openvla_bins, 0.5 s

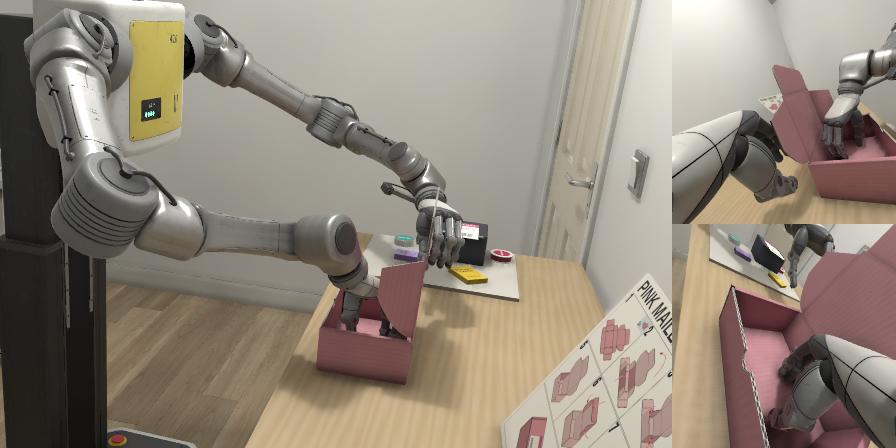R 57 203 1189, -4 96 27, 82 -12 56, 50, tips 13 18 134, 24 84 135, 7 84 136, -12 84 131. L 180 71 1331, -17 93 -31, -38 23 90, 30, tips 15 -28 134, 25 -74 135, 6 -74 135, -11 -74 131. Base. Camera 559, 9 -95 -30

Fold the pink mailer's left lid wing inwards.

128 128 129 128 128 128 87 129 129 128 128 128 128 128 128 128 128 128 128 102 126 127 127 131 118 72 128 128 128 128 128 128 128 128 128 128 128 128 128 128 128
